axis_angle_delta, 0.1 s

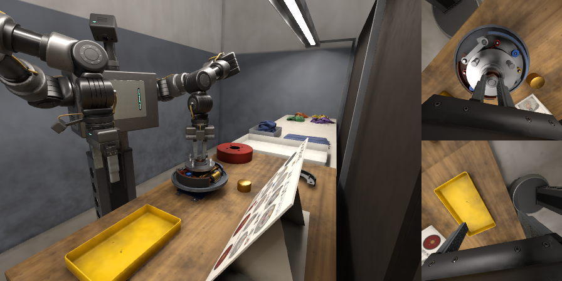R 477 -206 190, 0 0 -100, -100 0 0, 110. L 475 149 144, 0 0 -100, 66 76 0, 23. Base. Camera 1037 -368 425, -67 69 -27, 71 70 2

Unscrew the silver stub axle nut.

right position: 0.0 0.0 0.0
left position: 0.0 0.1 0.0; rotation: 0.00 0.00 1.00 22.5; gripper: 0.0
base: 0.0 0.0 0.0
